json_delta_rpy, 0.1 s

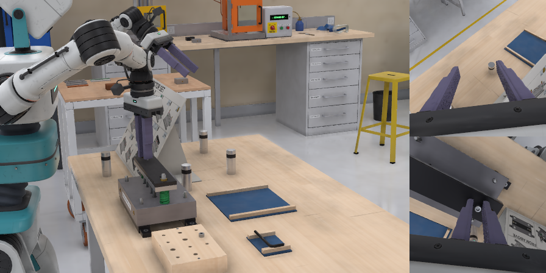R 385 -118 146, 0 0 -100, -48 88 0, 18. L 556 192 322, 67 -37 -64, -48 -88 0, 72. Base. Camera 307 -1744 636, 14 95 -27, 99 -16 -3

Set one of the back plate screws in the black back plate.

{"right": {"position": {"x": 0.9, "y": -1.0, "z": 0.0}, "rotation": {"roll": 0.0, "pitch": 0.0, "yaw": 10.2}, "grip": 0.20}}
